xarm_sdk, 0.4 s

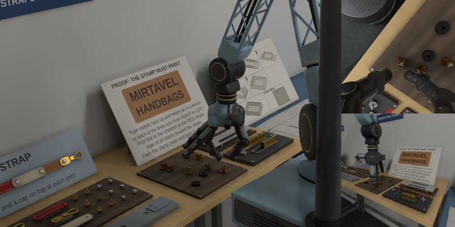R 503 -103 61, 4 3 -100, 74 67 5, 20, tips 0 -23 176, 30 123 159, 0 20 178, -30 125 157. Base. Camera -606 1071 809, 71 -61 -35, -67 -74 -6
arm.set_servo_cartesian([502.5, -103.2, 60.6, 177.3, 0.2, 132.2])
arm.set_gripper_position(111)
arm.move_thumb(0.0, -22.8, 175.8)
arm.move_index(30.3, 122.9, 158.7)
arm.move_middle(0.0, 20.3, 177.9)
arm.move_ring(-30.3, 124.6, 157.0)
base.move(0.0, 0.0, 0.0)

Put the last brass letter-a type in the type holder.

arm.set_servo_cartesian([501.6, -90.3, 49.7, 177.2, 0.1, 135.0])
arm.move_thumb(0.0, -22.4, 175.8)
arm.move_index(30.3, 125.6, 156.1)
arm.move_middle(0.0, 20.4, 177.8)
arm.move_ring(-30.3, 124.6, 157.5)
